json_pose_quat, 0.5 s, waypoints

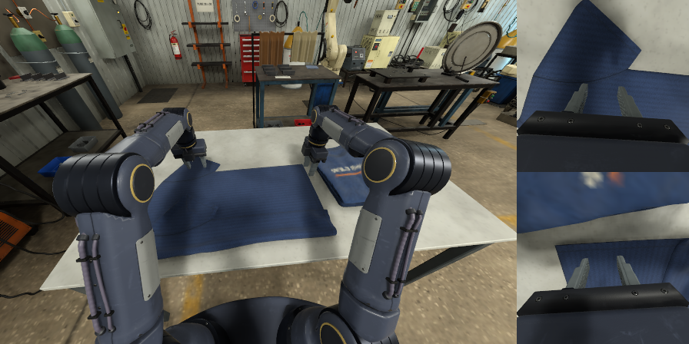R 557 -268 869, 0 3 -100, -100 -5 0, 47. L 609 185 883, 21 1 -98, 5 -100 0, 51. Base. Camera 55 -9 1338, 73 -7 -68, -10 -99 0
{"right": {"position": [0.557, -0.268, 0.869], "rotation": [0.012, -0.724, 0.690, 0.010], "gripper": 0.047}, "left": {"position": [0.609, 0.185, 0.883], "rotation": [0.001, -0.994, -0.025, -0.105], "gripper": 0.051}, "base": [0.000, 0.000, 0.000]}

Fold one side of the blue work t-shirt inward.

{"right": {"position": [0.613, -0.260, 0.852], "rotation": [0.005, -0.720, 0.694, 0.002], "gripper": 0.044}, "left": {"position": [0.700, 0.216, 0.861], "rotation": [0.002, -0.987, -0.018, -0.163], "gripper": 0.042}}
